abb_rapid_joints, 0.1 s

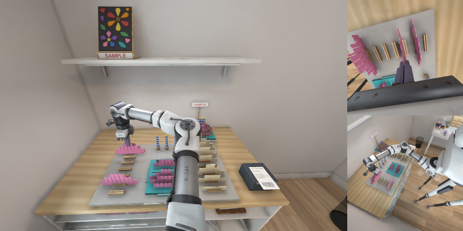R joints 17 103 -93 81 -77 90 -26, 776 241 147, 0 -1 -100, 100 0 0, 0. Torso joints 642. Base. Camera 261 -3 620, 87 -3 -49, -4 -100 0
MoveAbsJ [16.5,103.4,-92.6,80.7,-76.6,89.9,-25.9], vmax, fine, tool0;
g_MoveTo 0.4;
Set_torso [642.0];
Set_base [0.0,0.0,0.0];

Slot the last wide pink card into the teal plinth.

MoveAbsJ [23.9,105.5,-90.0,87.8,-74.7,91.0,-25.7], vmax, fine, tool0;
Set_base [0.0,-0.1,0.0];
